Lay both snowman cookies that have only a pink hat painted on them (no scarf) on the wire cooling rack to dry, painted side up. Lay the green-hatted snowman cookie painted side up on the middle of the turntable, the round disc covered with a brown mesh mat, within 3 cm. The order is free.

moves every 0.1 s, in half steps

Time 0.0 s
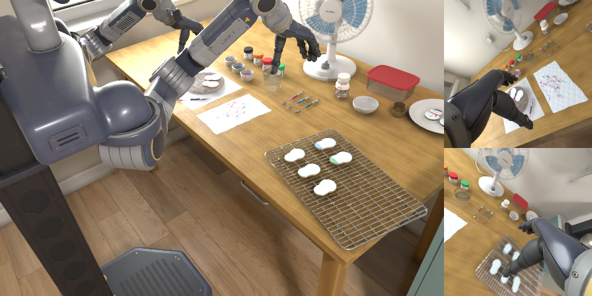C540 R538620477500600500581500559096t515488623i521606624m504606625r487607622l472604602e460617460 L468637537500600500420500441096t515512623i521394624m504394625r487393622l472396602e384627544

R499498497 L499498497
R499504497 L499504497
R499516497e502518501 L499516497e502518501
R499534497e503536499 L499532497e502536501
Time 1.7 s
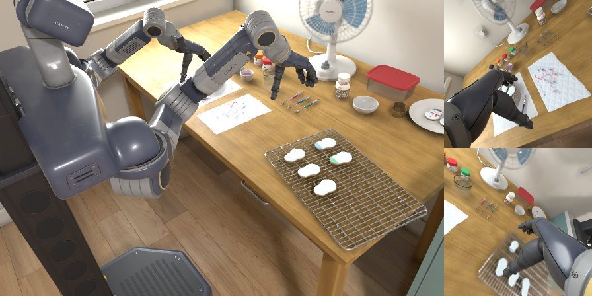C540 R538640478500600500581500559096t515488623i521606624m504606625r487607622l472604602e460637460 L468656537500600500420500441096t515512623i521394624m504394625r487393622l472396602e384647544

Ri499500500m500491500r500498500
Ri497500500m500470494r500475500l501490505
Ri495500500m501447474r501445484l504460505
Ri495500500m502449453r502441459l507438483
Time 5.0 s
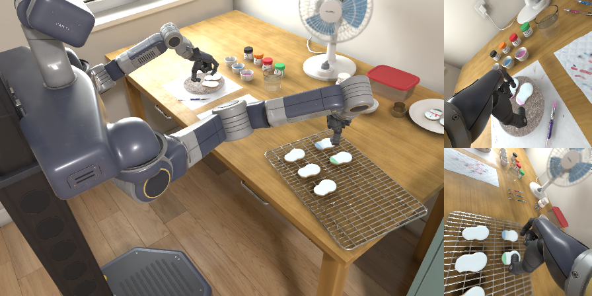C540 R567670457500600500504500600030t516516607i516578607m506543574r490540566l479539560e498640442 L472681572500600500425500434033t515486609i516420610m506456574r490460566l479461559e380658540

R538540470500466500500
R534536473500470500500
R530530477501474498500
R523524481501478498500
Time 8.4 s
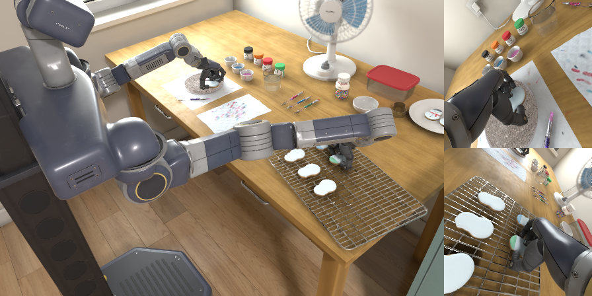C540 R572690455500600500470500595020t516522606i517571607m506543574r490540566l479539560e509645429 L478691573500600500424500435026t516482606i516425607m506456574r490460566l479461559e384661539

Rt500497500i500499500 Lr500500497
Rt500500499i500498499m500500499r500500498l500500499 Lm500500497l501500497
Rt500502499m500500497r500500497l501500497 Lm500500497r500500497
Ri500496499 Lm500500497r500500497l501500498
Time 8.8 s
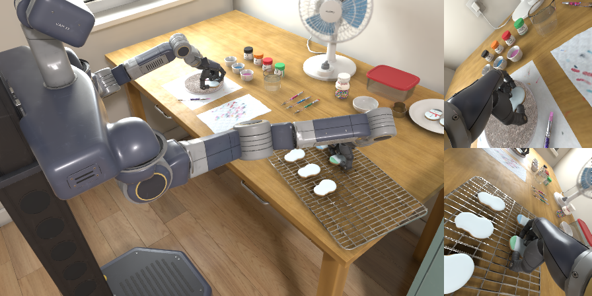C540 R572690455500600500470500595020t516522606i517570607m506544572r490540564l479539558e509645429 L478691573500600500424500435025t516481606i516425607m506456570r490460562l479461556e384661538

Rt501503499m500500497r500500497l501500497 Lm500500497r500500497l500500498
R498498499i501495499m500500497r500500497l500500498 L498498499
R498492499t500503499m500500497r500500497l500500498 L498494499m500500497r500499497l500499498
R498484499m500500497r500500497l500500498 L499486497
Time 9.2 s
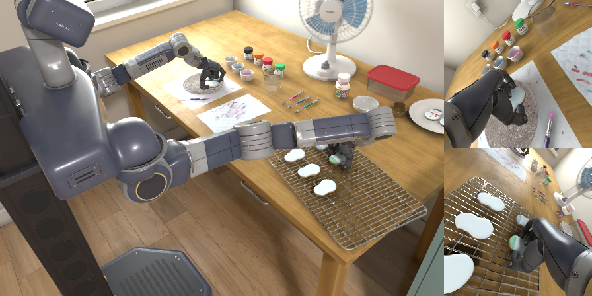C540 R572690455500600500470500595019t517522606i517570608m506544569r490540561l479539555e509645429 L478691573500600500424500435025t516481606i516425608m506456567r491460559l479460554e384661539

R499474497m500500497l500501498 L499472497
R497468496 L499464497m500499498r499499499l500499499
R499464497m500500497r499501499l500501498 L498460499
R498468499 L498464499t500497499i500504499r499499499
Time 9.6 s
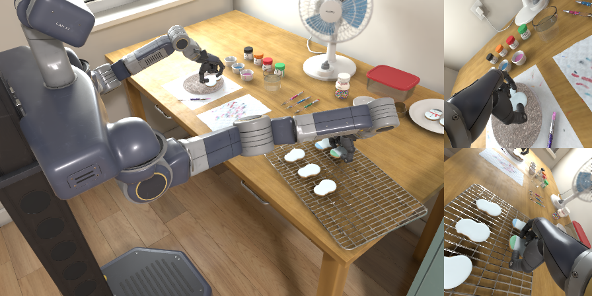C540 R572683455500600500470500595019t517523606i517570608m506544565r490540559l479541553e509642430 L478683573500600500424500435021t516479606i517429607m506455565r490459558l479459553e385658540

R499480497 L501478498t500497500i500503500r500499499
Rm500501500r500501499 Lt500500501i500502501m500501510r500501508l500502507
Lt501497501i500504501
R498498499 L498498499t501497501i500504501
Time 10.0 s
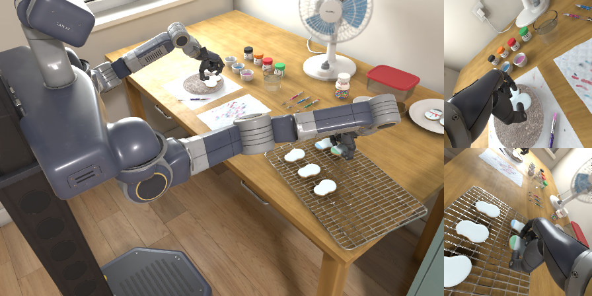C540 R572681455500600500470500595019t517523606i517570608m506544565r490541558l478541552e509641430 L478682573500600500424500435017t517476607i517433608m506456573r490460565l478461559e385657541

Lt501496500i501505500
Lt501496500i501505500
Lt500498500i500503500
L490498497t499509500i498487500
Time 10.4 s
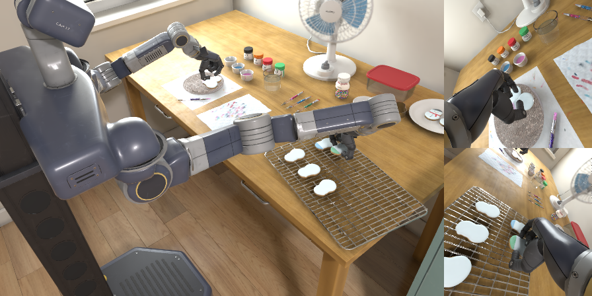C540 R572681455500600500470500595019t517523606i517570608m506545565r490541558l478541552e509641430 L478682573500600500424500435010t517472607i518437608m506456574r490460566l478461559e385657541

L478496495t498514502i497482502
L470494493t498513502i498485502
L471494494
L480494494
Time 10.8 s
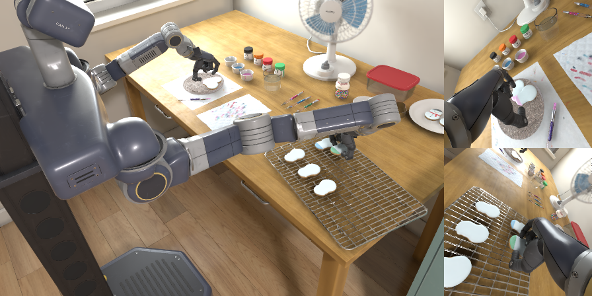C540 R572681455500600500470500595019t517523606i517570608m506545565r490541558l478541552e509641430 L472681572500600500424500435033t515487609i515420610m506456574r490460566l478461559e381658540

hold
L496498498
hold
hold
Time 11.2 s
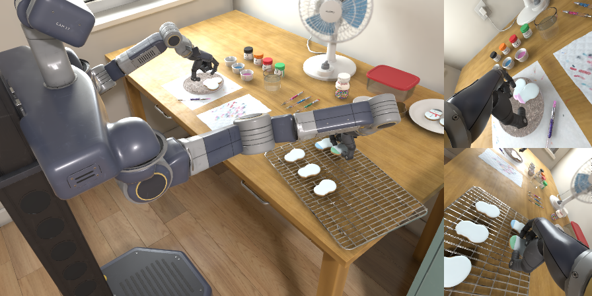C540 R572681455500600500470500595019t517523606i517570608m506545565r490541558l478541552e509641430 L472681572500600500424500435034t515487609i515420610m506456574r490460566l478461559e380658539

hold
hold
L500498500500498500500
L504498505500488500500
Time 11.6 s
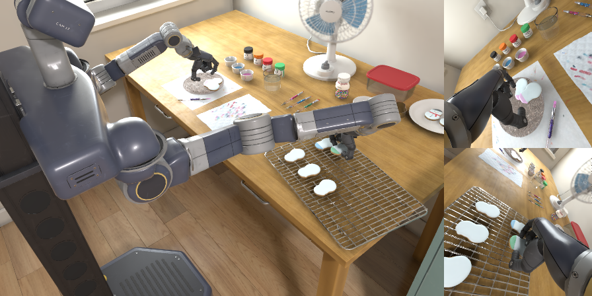C540 R572681455500600500470500595019t517523606i517570608m506545565r490541558l478541552e509641430 L472681572500600500425500434034t515487609i515420610m506456574r490460566l478461559e380658539

L509498509500476500500
L512498511500470500500
L512498511500468500500
L513498509500468500500
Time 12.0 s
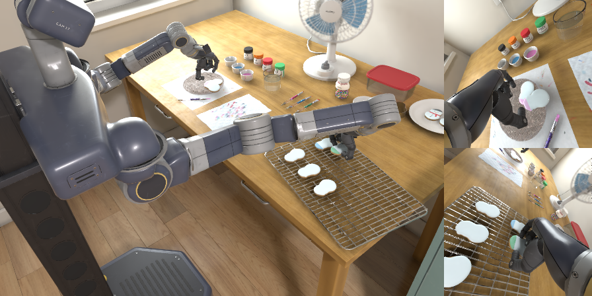C540 R572681455500600500470500595019t517523606i517570608m506545565r490541558l478541552e509641430 L474680575500600500442500419034t515487609i515420610m506456574r490460566l478461559e385657540

L510500507502470501500e529486506
L504500505502482501500
L502498501
L500498500
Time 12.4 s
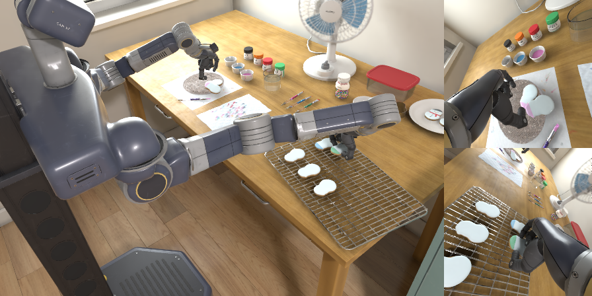C540 R572681455500600500470500595019t517523606i517570608m506545565r490541558l478541552e509641430 L476681576500600500451500413034t515487609i515420610m506456574r490460566l478461559e389655541

L500498500500500500500
hold
hold
hold
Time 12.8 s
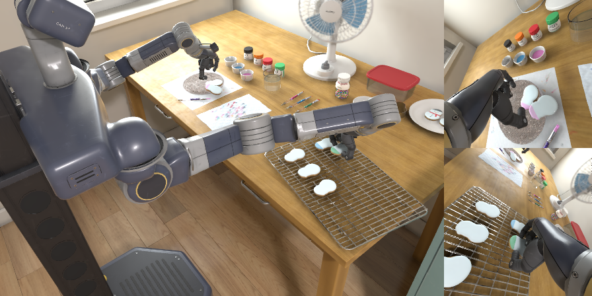C540 R572681455500600500470500595019t517523606i517570608m506545565r490541558l478541552e509641430 L476681576500600500451500413034t515487609i515420610m506456574r490460566l478461559e389655541

L509508496500496500500
L521520495500492500500
L527526496500492500500
L526526498500492500500
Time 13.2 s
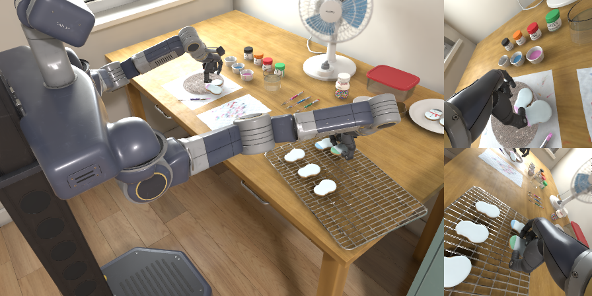C540 R572681455500600500470500595019t517523606i517570608m506545565r490541558l478541552e509641430 L480684576500600500455500411034t515487609i515420610m506456574r490460566l478461559e393656541

L515526497500494500500
L504524497
Rt498502499r500501499 L499520497
L496514498t500500501
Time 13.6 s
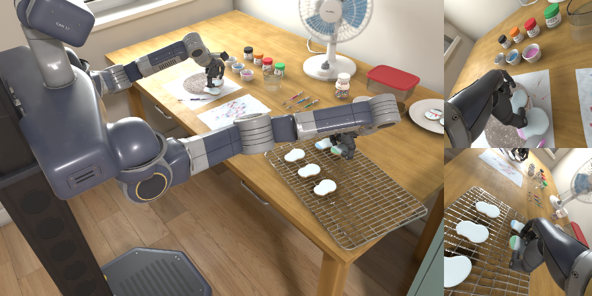C540 R572681455500600500470500595019t516523607i517570608m506545565r490542557l478541552e509641430 L482690575500600499457499410034t515487609i515420610m506456574r490460566l478461559e395658540

L498510499
hold
hold
L498504499t501497498i501503498
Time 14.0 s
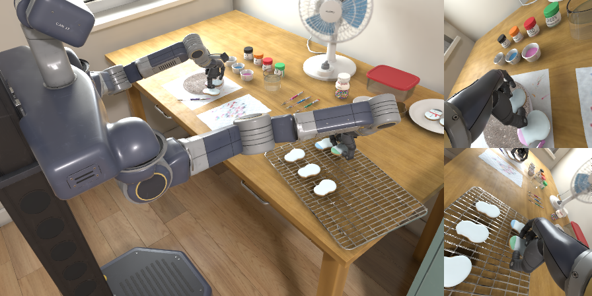C540 R572681455500600500470500595019t516523607i517570608m506545565r490542557l478541552e509641430 L482690576500600500457500409033t515487609i515420610m506456574r490460566l478461559e395659539

L498506499t501495497i501505498
Lt501495497
Li500504500
Rt500500499i500496498r500500501 Li500501500
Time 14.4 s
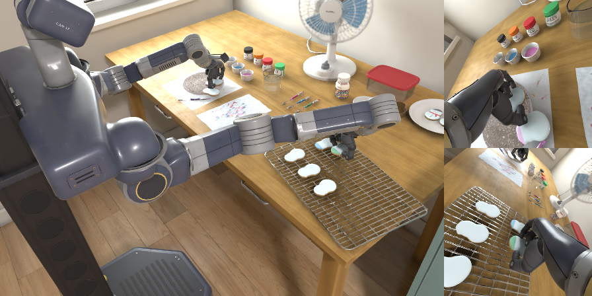C540 R572681455500600500470500595019t516523607i517570608m506545565r490542557l478541552e509641430 L482691576500600500457500410027t516482607i516425608m506456574r490460566l478461559e395659539

Ri500496499m500500501r500500502l500500501 Lt500497499i500503499m500500499r500500499l501500499
Rm500499502r500499502l500500502 Lt500496499i501504498m500500497r500500497l501500497
Rr500499502
Rt500501500m500500502 L498496499m500500497r500500497
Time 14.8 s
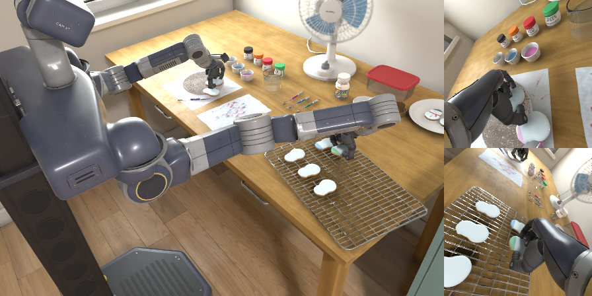C540 R572681455500600500470500595019t516522606i517569608m506544567r490541560l478541554e509641430 L482691576500600499457499410026t516481606i517425607m506456572r490460563l479461557e395659539

L496486498t500496499m500500497r500500497l501499497
L498474499i500504500m500500497
L498466499m500500497r500500497
L499462497m500500497l500499498e504478509
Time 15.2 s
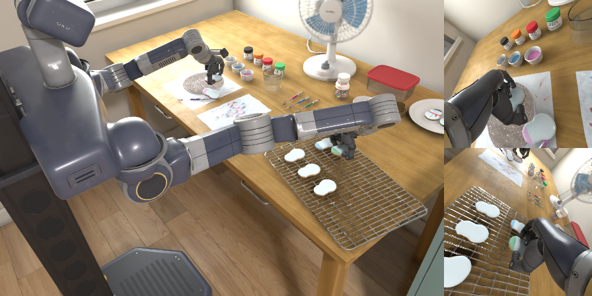C540 R572681455500600500470500595020t516522607i517569608m506544568r490541560l478541554e509641430 L482685576500600500458500409025t516481606i516425608m506456568r490460560l479460554e395657540

L499464497e504476509
L498476499m500500497r500499498
hold
hold
hold
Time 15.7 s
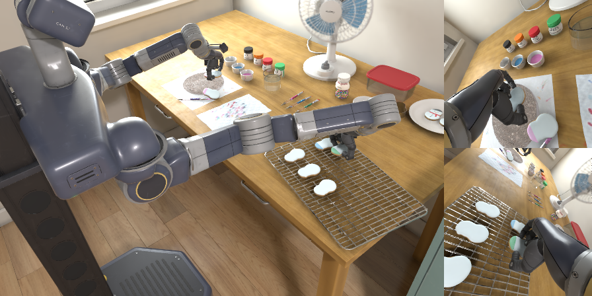C540 R572681455500600500470500595020t516522607i517569608m506544568r490541560l478541554e509641430 L482681576500600500458500409025t516481606i516425608m506456565r490459558l479459553e395654541

R483498511500508500500 Lr500498499l500499499
R464498526500518500500 L499498497
R449496542500526500500
R441496549500530500500
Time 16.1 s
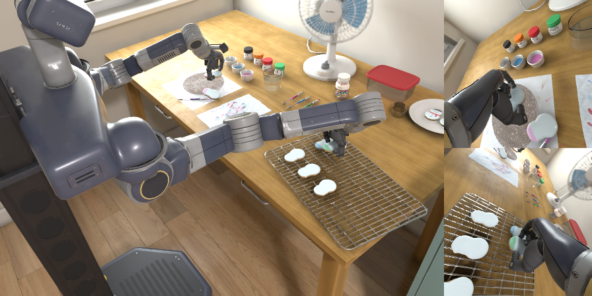C540 R566681460500600500482500598020t516522607i517569608m506544568r490541560l478541554e501645438 L482681576500600500458500409025t516481606i516425608m506456565r490457557l478458552e396654541

R435496552500532500500t500502499
R432498553500534500500i501496498e413522556
R434498554500536500500m500500499r500501499e409516550
R434496554500536500500t500503499i501495498m500500498l501500499
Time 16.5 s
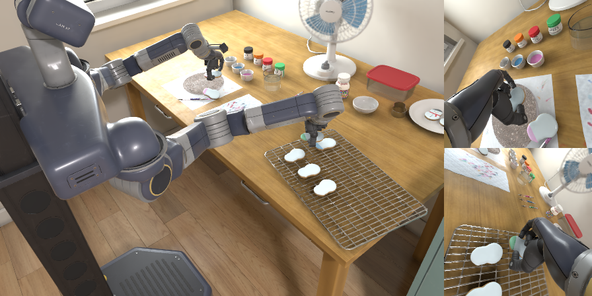C540 R551680472500600500507500600019t516522607i517569608m506544568r490541560l478541554e481651450 L482682576500600500457500409025t516481606i516425608m506456565r490457557l478458552e396654541

R434496554499534502500r500501498
R434496554499534502500m500500498
R434496554500534500500l500501499e406514517
R434496554498534499500e407512511
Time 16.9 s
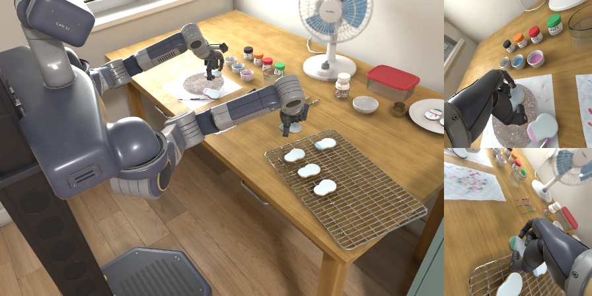C540 R537680484500600500533500594019t516522607i517569608m506544565r490542558l479541553e460655455 L482682576500600500458500409025t516481606i516425608m506456565r490457557l478458552e396654541

R435498552498534499500e413512503
R436500550500534500500e419514496
R442508547502534501500e427518489
R450522540500530500500e436520485
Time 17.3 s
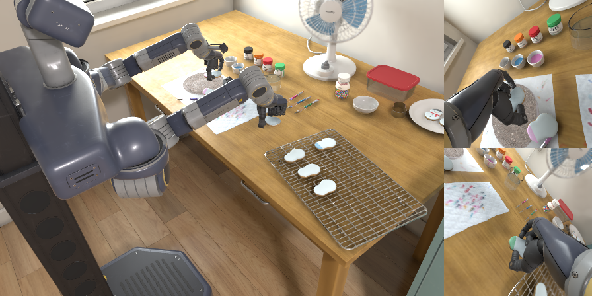C540 R523680495500600500556500583019t516522607i517569608m506544565r490542558l478542552e442658455 L482682576500600500458500409025t516481606i516425608m506456565r490457557l478458552e396654541

R469538525500524500500
R486548511500516500500t500501499i501497499l500499500
R495546502500508500500i500497499m500500501r500500501l500499501
R498538499m500500502r500499501
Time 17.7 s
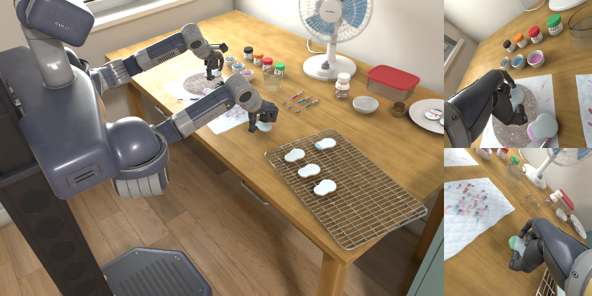C540 R519690499500600500567500575019t517522607i517569608m506544565r490542558l478541553e436663451 L482682576500600500458500409025t516481606i516425608m506456565r490457557l478458552e396654541

R499530497r500499502l501500502
R499520497m500500502l501500501
R499510497
hold
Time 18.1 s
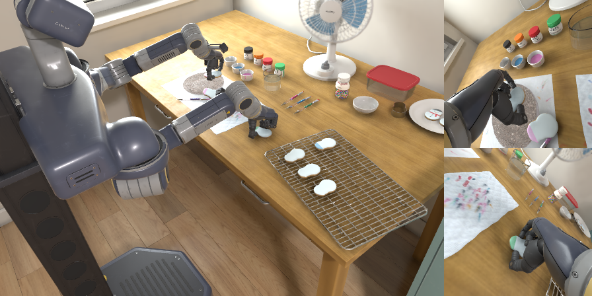C540 R519695499500600500567500575019t517522607i517569608m506544567r490541560l479541554e436666449 L482682576500600500458500409025t516481606i516425608m506456565r490457557l478458552e396654541

hold
Ri501498500
Rt500500501i500499500
Rt500498500i500502500
Rt499497500i499503500
Rt498496500i499504500
Rt499493502i499509501m500500502r500500502l500499501
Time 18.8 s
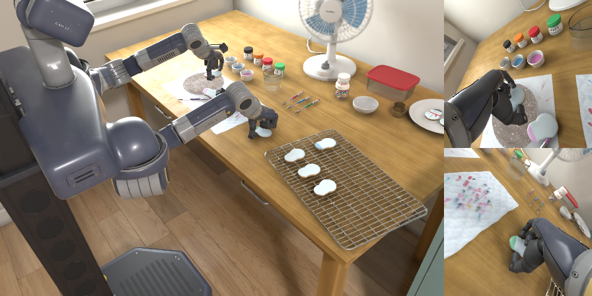C540 R519695499500600500567500575025t515519607i517572608m506544568r490541560l479541554e436666449 L482682576500600500458500409025t516481606i516425608m506456565r490457557l478458552e396654541

R499498497t500495501i499510501m500499504r500499503l500499502
Ri498509502m500499505r500498503l500499504
Rt500499500i499506501r500499503l500499504
Rm500500503
Rr500500502
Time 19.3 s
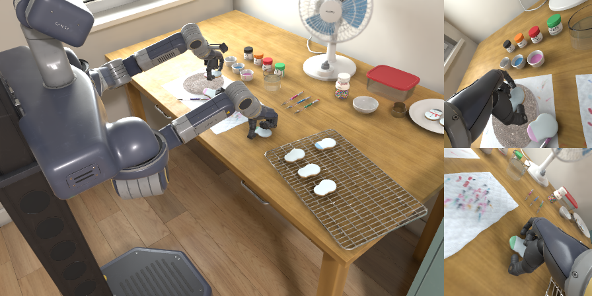C540 R518694499500600500567500575033t516515608i515581609m506543573r490540564l479539558e436666449 L482681576500600500457500409025t516481606i516425608m506456565r490457557l478458552e396654541

R501500498500502500500r500500502
Ri499501501
R499500497500500500500
R499490497i500500501
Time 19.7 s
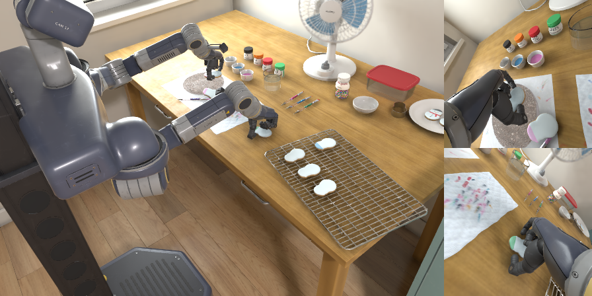C540 R518694499500600500567500574033t515515608i515582609m506543574r490540566l479539559e435666449 L482682576500600500458500409025t516481606i516425608m506456565r490457557l478458552e396654541

R499476497i500499501
R501458494i500497500e503476515
R503444486e506468519
R507438465 L506498488501504498500
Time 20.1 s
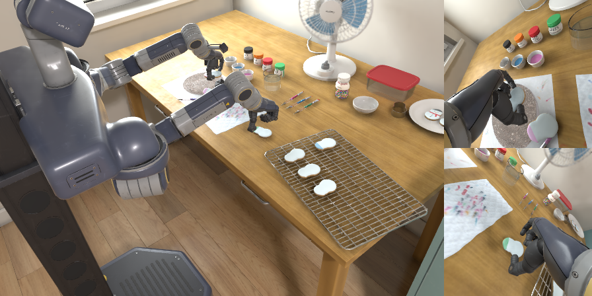C540 R519684497500600500567500574032t515515608i515580610m506543574r490540566l479539559e436662452 L482681576500600500457500410025t516481606i516425608m506456565r490457557l478458552e396654541

R514440438500502500500 L518498469501510498500
R520448418500508500500 L531496448500514500500
R520454409500512500500e517482511 L541496433502520501500
R520458404500516500500e517480511 L547496421503524499500
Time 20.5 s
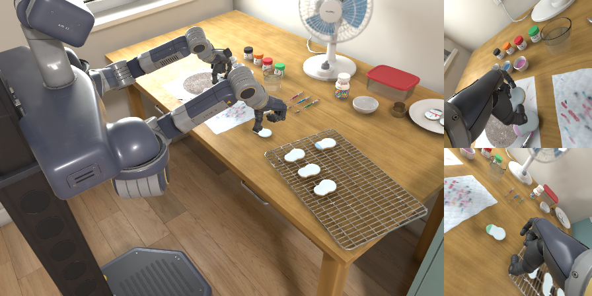C540 R523674479500600500572499570032t515515608i515580610m506543574r490540566l479539559e438658454 L489681564500600501446501416025t516481606i516425608m506456565r490457557l478458552e399655540

R521458403499516502500 L552496412501526498500
R522458404499516502500 L556496408499528497500e540496491
R522460404500518500500 L559496407501530498500e543494491
R521460403500518500500 L558496408501528498500e547494488
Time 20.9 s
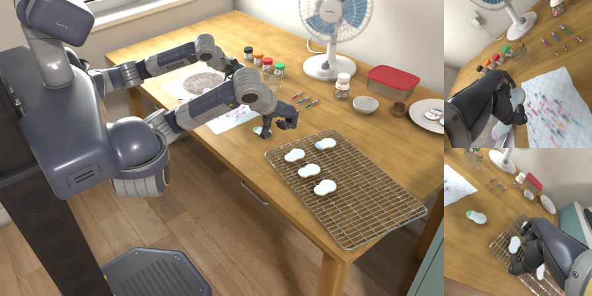C540 R528665459500600500580499559032t515515608i515580610m506543574r490540566l479539559e445654457 L502681545502600501429502429025t516481606i516425608m506456565r490457557l478458552e407654539

R521458403499516502500 L556496408501528498500e550494485
R522458404499516502500 L556496408501528498500e552494482
R522458404498516499500e558450510 L556496408501528498500e554494478
R521458403498518499500e554430510 L556496408501528498500e553492476
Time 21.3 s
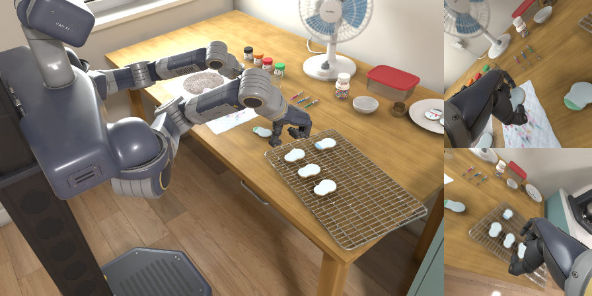C540 R533657440500600500586500550032t515515608i515580610m506543574r490540566l479539559e458645459 L514680527503600501418503443025t516481606i516425608m506456565r490457557l478458552e419653535

R520458404500518500500e551416506 L556496408499530497500e555492472
R520458404500516500500e558420496 L556496408499530497500e557490468
R520460404500516500500e560420488 L556496408501528498500e556488466
R522460405498516499500e565430479 L556496408501528498500e556488461
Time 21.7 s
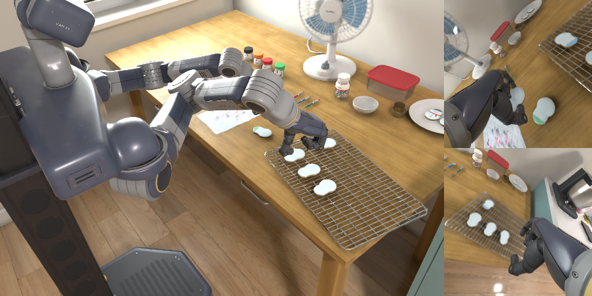C540 R538647417500600501593500537032t515515608i515580610m506543574r490540566l479539559e470627459 L528680505504600501406504465025t516481606i516425608m506456565r490457557l478458552e431651529

R522458405497516501500e569440470 L556496408501528498500e557488455
R520456404499518502500e563430465 L556496408499528497500e554488451
R520458404500518500500e559432459 L556496409499528497500e553486449
R520458404498518499500e563450451 L556496409501528498500e552484443
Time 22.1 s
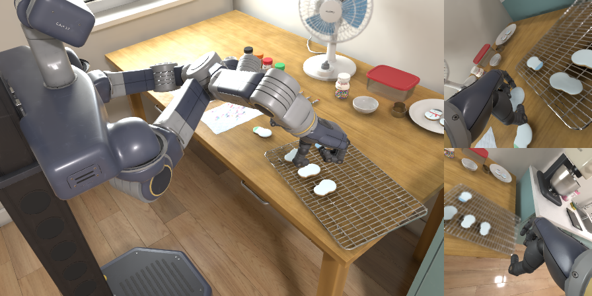C540 R544638396500600500597500525032t515515608i515580610m506543574r490540566l479539559e485612451 L542679485504600500401504486025t516481606i516425608m506456565r490457557l478458552e443647518

R520458404498516499500e564462445 L556496409502528496500e548484437
R520460409498516499500e561464443 L556494409500528496500e547482434
R518462413500516500500e555472441 L552496412499528497500
R516464421501516498500e553486440 L548498419499526497500
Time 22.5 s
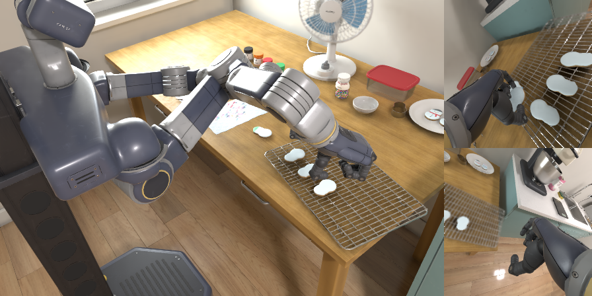C540 R549630377499600500599501513032t515515608i515580610m506543574r490540566l479539559e498603438 L554679466505600499400505508025t516481606i516425608m506456565r490457557l478458552e454643503

R512466428501514498500 L545500426499520497500
R511470438498510499500 L538508439501512498500
R510474446498510499500e532496456 L526524453501506498500
R508478454500510500500e533508458 L516534472
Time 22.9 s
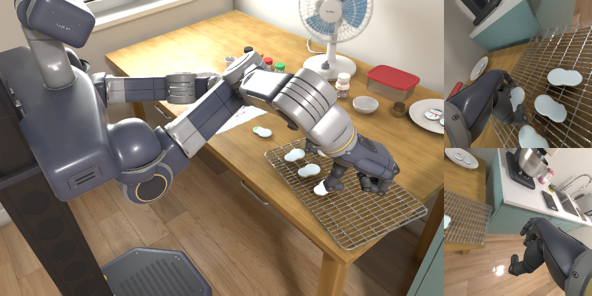C540 R552624363500600500600500504032t515515608i515580610m506543574r490540566l479539559e507601427 L562682453506600499401506516025t516481606i516425608m506456565r490457557l478458552e460640487

R506482462500508500500e525506464 L506540488
R503488477e514502478 L500536496
R498492490 L497526501
L496514503
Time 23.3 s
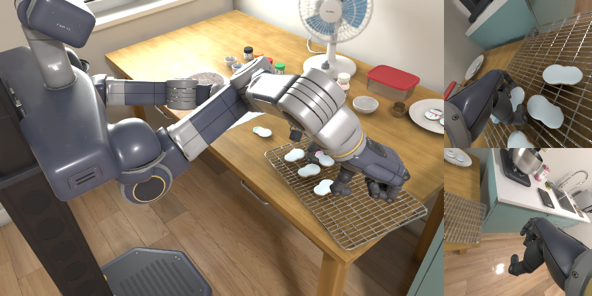C540 R553622359500600500600500502032t515515608i515580610m506543574r490540566l479539559e511601421 L563690452506600499401506516025t516481606i516425608m506456565r490457557l478458552e461643484

hold
L496500500
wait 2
L497500501
hold
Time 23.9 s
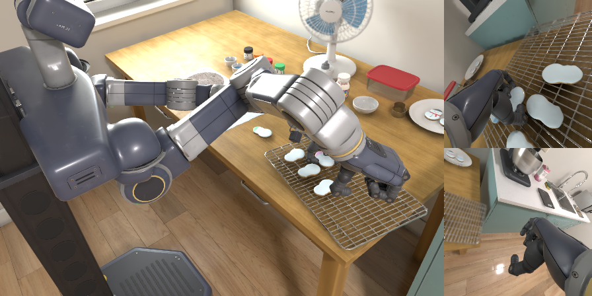C540 R553622359500600500600500502032t515515608i515580610m506543574r490540566l479539559e511601421 L563690452506600499401506516025t516481606i516425608m506456565r490457557l478458552e461643484

R495498502
hold
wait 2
Lt500499500i501503499
L497498501t500499500i500501500
